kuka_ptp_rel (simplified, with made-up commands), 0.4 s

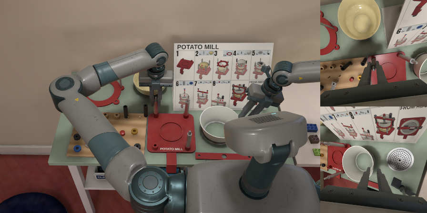R joints 117 37 -125 118 -71 48 -113, 528 -115 109, 0 31 -95, 1 -95 -31, 26. L joints 91 45 -90 105 91 -91 61, 597 247 102, 0 0 -100, 2 -100 0, 16. Torso joints 615. Base. Camera -299 214 1131, 65 1 -76, 3 -100 1

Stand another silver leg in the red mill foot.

R: PTP_REL {A1 0.10, A2 0.01, A3 0.07, A4 -0.01, A5 0.15, A6 0.11, A7 -0.05}
L: PTP_REL {A1 0.60, A2 -0.09, A3 -1.20, A4 0.07, A5 0.02, A6 0.69, A7 0.15}
L: GRIP(8.5)
SET_torso({t1 -1.2})
